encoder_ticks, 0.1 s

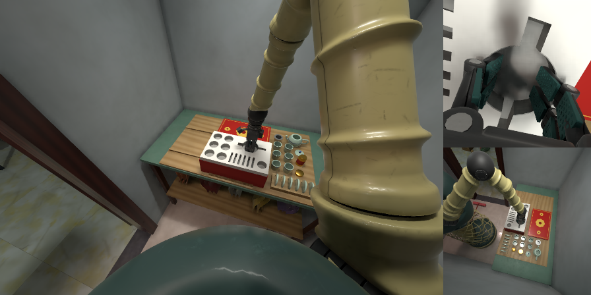R joints 139 5 -8 118 4 -21 -71, 639 -315 133, 0 0 -100, 85 -53 0, 55. Torso joints 644. Base. Head -14 47. Camera 128 -20 733, 67 -17 -73, -25 -97 0
3631,2103,1958,3390,2097,1811,1239,55,644,0,0,2048,1886,2578

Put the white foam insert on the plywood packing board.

3671,2093,1951,3392,2105,1770,1233,58,643,0,0,2048,1887,2578
